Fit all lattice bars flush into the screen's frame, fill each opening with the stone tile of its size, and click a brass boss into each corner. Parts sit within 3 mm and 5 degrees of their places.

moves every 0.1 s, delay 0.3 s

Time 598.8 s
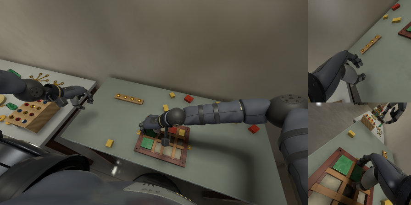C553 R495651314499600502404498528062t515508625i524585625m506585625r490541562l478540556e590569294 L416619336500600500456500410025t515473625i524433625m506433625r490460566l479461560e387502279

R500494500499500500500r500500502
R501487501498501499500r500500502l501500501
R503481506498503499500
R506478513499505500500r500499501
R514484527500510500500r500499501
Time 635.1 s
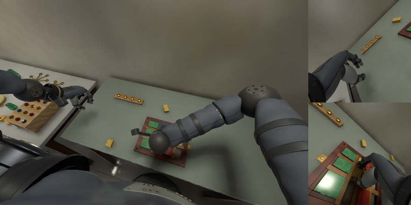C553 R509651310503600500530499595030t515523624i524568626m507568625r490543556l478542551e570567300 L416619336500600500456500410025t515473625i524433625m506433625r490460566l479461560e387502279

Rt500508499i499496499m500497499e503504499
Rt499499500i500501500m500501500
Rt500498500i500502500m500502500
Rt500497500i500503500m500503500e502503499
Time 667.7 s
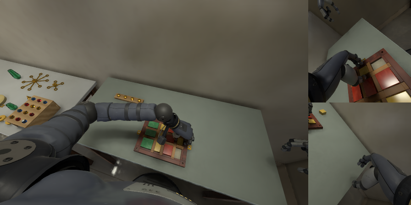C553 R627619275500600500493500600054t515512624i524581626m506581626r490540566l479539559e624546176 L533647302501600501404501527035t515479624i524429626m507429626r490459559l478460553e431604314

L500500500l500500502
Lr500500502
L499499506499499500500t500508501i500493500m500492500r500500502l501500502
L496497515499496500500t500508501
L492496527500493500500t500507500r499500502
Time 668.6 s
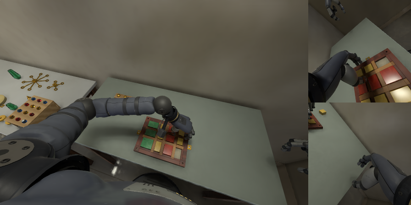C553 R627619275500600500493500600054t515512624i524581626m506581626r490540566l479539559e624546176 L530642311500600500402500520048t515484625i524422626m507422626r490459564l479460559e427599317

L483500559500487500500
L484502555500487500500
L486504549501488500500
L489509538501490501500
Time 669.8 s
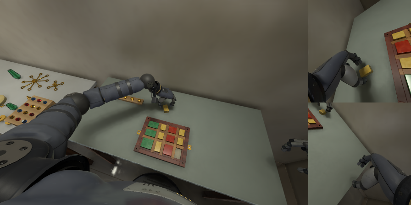C553 R627619275500600500493500600054t515512624i524581626m506581626r490540566l479539559e624546176 L517648356500600499402500482048t515485624i524422626m507421626r490460566l478461560e423595318

L500511500t500495500i500506500m500506500
Lt500496500i500506500m500506500
Lt500496500i500507500m500506500
L500500500t500496500i500507500m500506500
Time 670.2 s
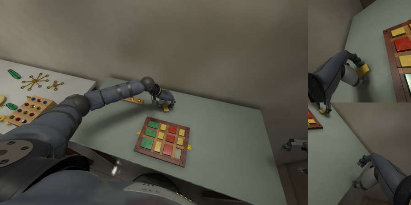C553 R627619275500600500493500600054t515512624i524581626m506581626r490540566l479539559e624546176 L517653356500600500402500482037t515480624i524428626m507428626r490460566l478461560e424597317

Lt500495500i500507500m500506500
Lt499500500i500502500m500506500
Lt501489498i499506498m499504498r500500499l501500499
Lt502477494i498511496m499508496r500500497l501500497
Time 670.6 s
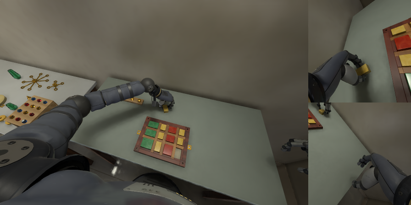C553 R627619275500600500493500600054t515512624i524581626m506581626r490540566l479539559e624546176 L517654356500600500402500482027t515477625i524436626m507435626r490460566l478461560e424598317

Lt503468489i498514494m499512493
Lt503470490r500500497l501500497
L500499499t503470489i498516494m499514494r500500497l501499497
L500492499
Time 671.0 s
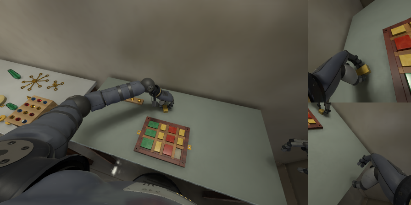C553 R627619275500600500493500600054t515512624i524581626m506581626r490540566l479539559e624546176 L517654356500600500402500482024t515476625i524437626m506437625r490460564l479461558e424598317

L500484499r500500497l500500498
L501476493501502500500r500499497l500500498
L503471483501505500500
L506475466500508500500e493492503
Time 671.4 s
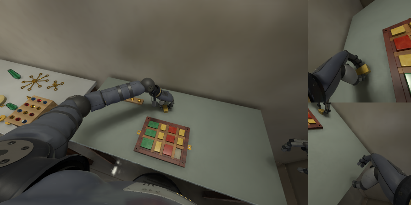C553 R627619275500600500493500600054t515512624i524581626m506581626r490540566l479539559e624546176 L517653356500600500402500482023t515475624i524437625m506436625r490460561l479460555e423597317

L508483451499510500500r500499498l500499498e494496500
L509492443499511500500e496502497
L510497441500511500500
L510500440500511500500r500499499l500499499
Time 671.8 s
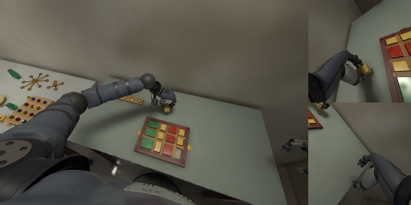C553 R627619275500600500493500600054t515512624i524581626m506581626r490540566l479539559e624546176 L519641345500600501400500491023t515474624i524437625m506436625r490459558l479460553e420594318

L510500440499511500500
L510500440499511500500
L510501442500511500500
L508504448500510500500
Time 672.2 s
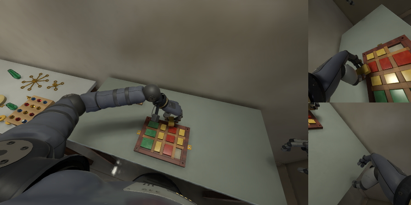C553 R627619275500600500493500600054t515512624i524581626m506581626r490540566l479539559e624546176 L523640320500600501400500508023t515474624i524437625m506436625r490458556l478459551e421597316

L507506456499509500500
L505512469499507500500
L503516481500504500500
L501511491500502500500
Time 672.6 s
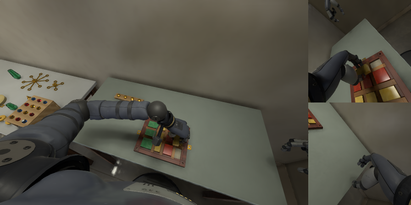C553 R627619275500600500493500600054t515512624i524581626m506581626r490540566l479539559e624546176 L527641296500600501403500523023t515474624i524437625m506436625r490458556l478459551e427603314

hold
hold
hold
L502503500500499506500
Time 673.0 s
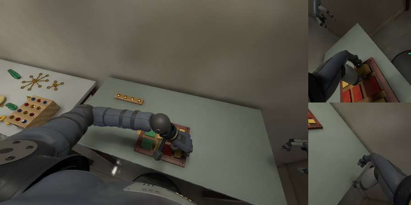C553 R627619275500600500493500600054t515512624i524581626m506581626r490540566l479539559e624546176 L529646289500600501404500528023t515474624i524437625m506436625r490458556l478459551e429606312

L504506499499499512500
L504506499499500509500
L502505500500500503500
L502503501
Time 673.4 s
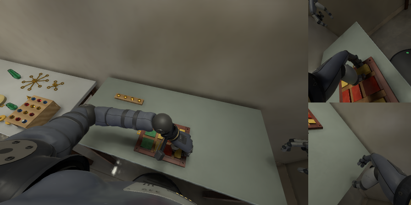C553 R627619275500600500493500600054t515512624i524581626m506581626r490540566l479539559e624546176 L529647288492600500404492528023t515474624i524437625m506436625r490458556l478459551e434606313

L503501502
L502501502500500499500
L500503500501500497500
L497505499502500492500
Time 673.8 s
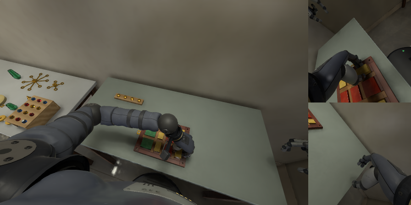C553 R627619275500600500493500600054t515512624i524581626m506581626r490540566l479539559e624546176 L530649289489599500405489528023t515474624i524437625m506436625r490458556l478459551e436606314

L495506499503499489500
L496504499502499492500
hold
hold
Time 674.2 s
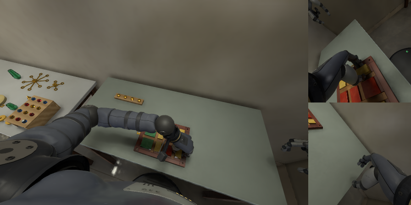C553 R627619275500600500493500600054t515512624i524581626m506581626r490540566l479539559e624546176 L530651289499600502404498527023t515475624i524438625m506437625r490458556l478459551e430608311

L500500500
Lt502477493i498512496m500510496r499499500
Lt501492499i499504499m500504499r500499500
Lt500501500i500499500m500499500r500501500
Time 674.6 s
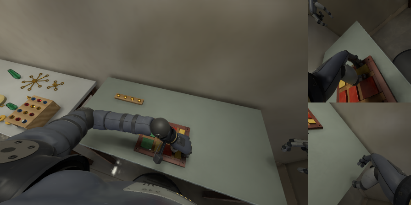C553 R627619275500600500493500600054t515512624i524581626m506581626r490540566l479539559e624546176 L529651288501600503404500527023t515475624i524438625m506437625r490458556l478459551e428608310

Lt500502500i500498500m500498500r500501500
Lt500503500i500497500m500497500
Lt500504500i500496500m500496500
Lt500502500i500494500m500495500r500500503l500500503
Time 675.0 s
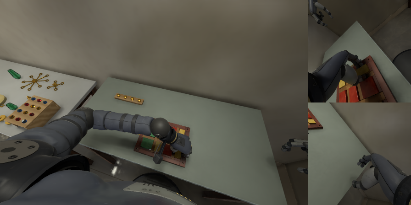C553 R627619275500600500493500600054t515512624i524581626m506581626r490540566l479539559e624546176 L529651288501600503404500527027t515477625i524436626m506435626r490458556l478459551e428608310

Li500496500r500501503l500501503
Lr500501507l501502506
Lt500501500l500501503
Lt501500500
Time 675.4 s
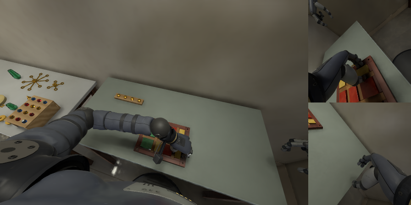C553 R627619275500600500493500600054t515512624i524581626m506581626r490540566l479539559e624546176 L529651288501600503404500527034t515479624i524430626m506430626r490459558l478459553e428608310

L500496500t501500500r500500502l500500502
L500491500t501500500r500500502
L500483500498500500500t500498500r500500502
L500478500497500501500l501500502
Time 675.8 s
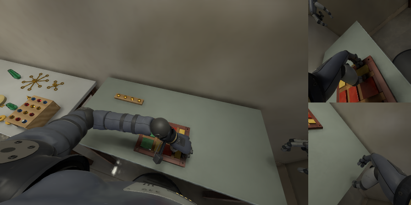C553 R627619275500600500493500600054t515512624i524581626m506581626r490540566l479539559e624546176 L529650288501600503404500527034t515478624i524430626m506430626r490459564l478460556e428608310

L500484501498500501500
hold
L500499500
hold
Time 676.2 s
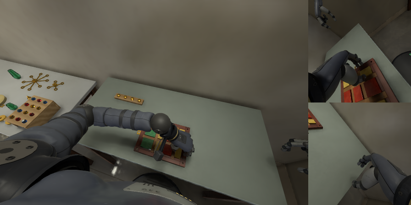C553 R627619275500600500493500600054t515512624i524581626m506581626r490540566l479539559e624546176 L529643288500600500404500527032t516477624i524430626m506430626r490459566l479461559e429606312

hold
Lt499504501i499495501m500504497
Lt499515502i497483502m499517486
Lt499526501i496472500m499524470
Lt500530498i495471497m500521457
Lt501522496i494481496
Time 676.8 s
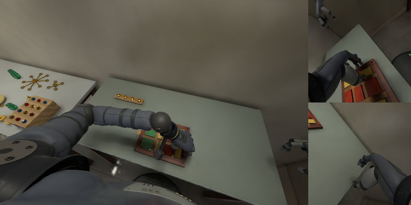C553 R627619275500600500493500600054t515512624i524581626m506581626r490540566l479539559e624546176 L529643288500600500404500527037t515481625i523423627m506436621r490459566l479460559e429605313

Lm501503483
Lt500504499i497498499m501501494
Lm501499496
Lm500499497
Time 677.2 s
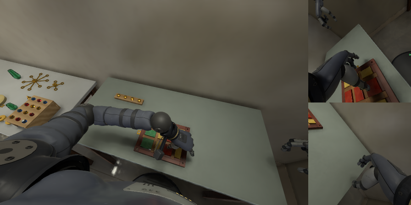C553 R627619275500600500493500600054t515512624i524581626m506581626r490540566l479539559e624546176 L529643288500600500404500527070t515511623i516395624m506457579r490459566l479460559e429605313

hold
L499500501500501500500t500496501i500509502
L494500509500503500500t500489502i500517500
L488500519500505500500t500489501i500516497
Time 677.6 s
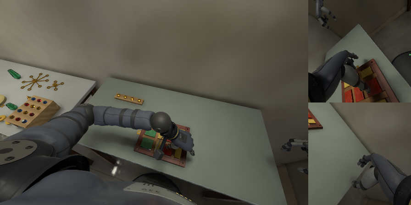C553 R627619275500600500493500600054t515512624i524581626m506581626r490540566l479539559e624546176 L529643288500600500404500527072t515512623i515394624m506456575r490459566l479460559e429605313

L480501530500508500500t500488499i500512491
L474501538500510501500t500490494i501512484
L470501546500512500500t500489488i501511487
L467501551499514500500t501489484i501510492
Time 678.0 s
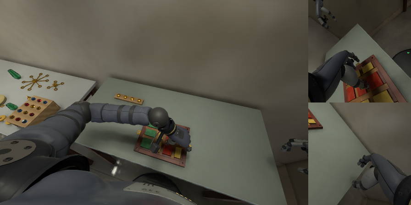C553 R627619275500600500493500600054t515512624i524581626m506581626r490540566l479539559e624546176 L524643296500600500406500534050t515500624i515414621m506456575r490459566l479460559e424601315

L465501553499515500500t501490487i500502497
L465501552500515500500t501489493i501504499
L465501553500515500500t499497500i501504499m500500499
L465502553500515501500t500498499i500503500
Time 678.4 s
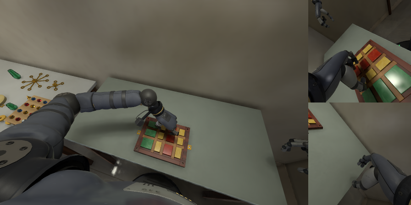C553 R627619275500600500493500600054t515512624i524581626m506581626r490540566l479539559e624546176 L510644317500600500415500552029t516485609i516426608m506456575r490459566l479460559e414592317

L466501553501515500500t500499499i500502500
L466501552501515500500t501491497i501507498m500500498r500500498l500500498
L466502552500515501500t500499499i500501500m500500501r500501500l500501500
L467503551500515501500t500499500i499498501m500500501r500500501
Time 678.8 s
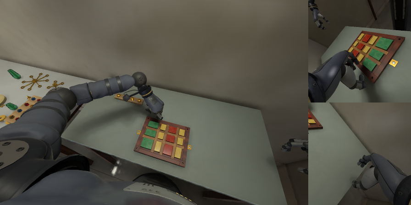C553 R627619275500600500493500600054t515512624i524581626m506581626r490540566l479539559e624546176 L497644337500600499426500567023t516480607i517429607m506456574r490459566l479460559e413588318

L470505546501513500500t500502501l500500501
L474507540501512501500
L481513529501509501500i500499500
L488516518501507501500
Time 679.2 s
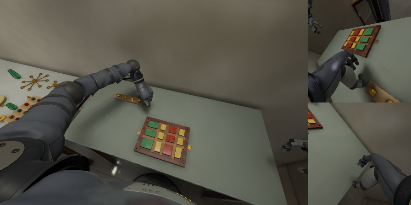C553 R627619275500600500493500600054t515512624i524581626m506581626r490540566l479539559e624546176 L481645362501600499444501583019t516477606i517430608m506456574r490460566l479461559e423584324

L494512508
L498504503
hold
hold
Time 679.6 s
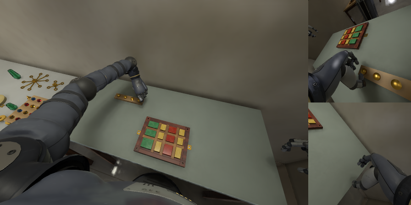C553 R627619275500600500493500600054t515512624i524581626m506581626r490540566l479539559e624546176 L475651370500600499453501588020t516477606i517429608m506456574r490460566l479461559e433583327

L502507500
L503514500
L502515499
L500510500
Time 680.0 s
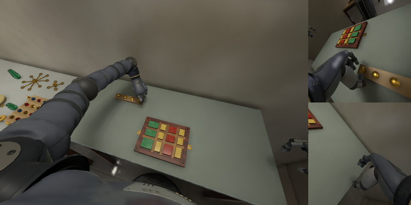C553 R627619275500600500493500600054t515512624i524581626m506581626r490540566l479539559e624546176 L475652371500600500453500588020t516477606i517429608m506456574r490460566l479461559e434584327

L500505500
hold
hold
hold
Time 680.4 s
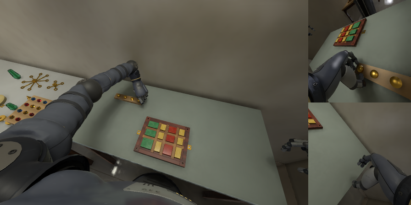C553 R627619275500600500493500600054t515512624i524581626m506581626r490540566l479539559e624546176 L475656371500600500453500588020t516477606i517429608m506456574r490460566l479461559e437585327

Lt501495500i501505500
hold
Li501505500
Li500505500
Lt500499500i500505500
Lt500498500i500505500
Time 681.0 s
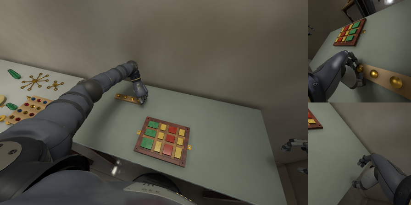C553 R627619275500600500493500600054t515512624i524581626m506581626r490540566l479539559e624546176 L475656371500600500453500588014t517473607i518433608m506456574r490460566l479461559e437585327

Lt500497500i501505500
Lt500500499i500501499
Lt500498498i500503498m500500499r500500499l500500499
Lt501496498i501505497m500500497r500500497l501500497
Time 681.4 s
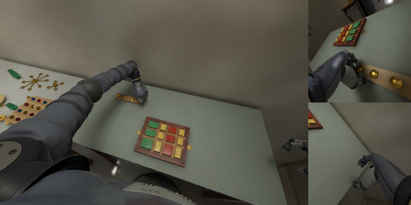C553 R627619275500600500493500600054t515512624i524581626m506581626r490540566l479539559e624546176 L475656371500600500453500588010t517471607i518438608m506456574r490460566l479461559e437585327

Lt501495498i501506497
Lt500494498i501507497m500500497r500500497
Lm500500497r500500497l501500498
Lt500495498m500500497r500500497l500500498
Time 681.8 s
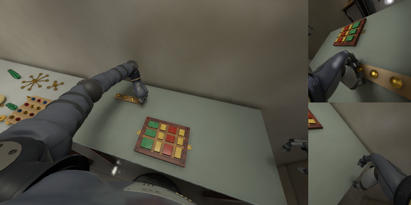C553 R627619275500600500493500600054t515512624i524581626m506581626r490540566l479539559e624546176 L475656371500600500453500588008t518470606i518438608m506456572r490460564l479461558e437585327

Lm500500497r500500497l500500498
Lm500500497r500500497l500500498
hold
Lm500500497r500499497l500499498
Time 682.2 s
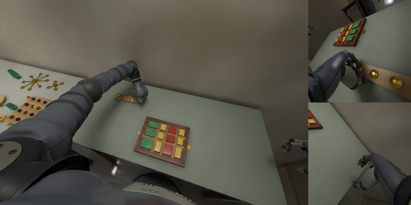C553 R627619275500600500493500600054t515512624i524581626m506581626r490540566l479539559e624546176 L475656371500600500453500588008t518470606i518438608m506456569r490460561l479461555e437585327

hold
L499498500
L500495500m500499498r499499499l500499499
L500493500e495494502
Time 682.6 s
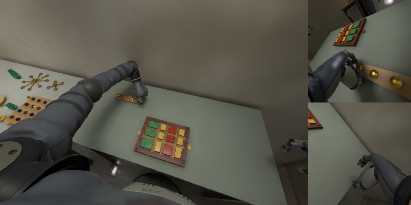C553 R627619275500600500493500600054t515512624i524581626m506581626r490540566l479539559e624546176 L475656371500600500453500588008t518470606i518438608m506456565r490459557l479460552e437585327

L500491500
L500490500r500499499l500499499
L500487496
L500484490
